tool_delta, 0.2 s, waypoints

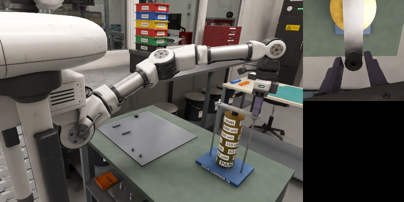R 401 293 684, 1 100 1, 57 -1 82, 36. Base. Camera 1440, 1 37 93, 100 -4 0

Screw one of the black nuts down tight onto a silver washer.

R500500500500500499500
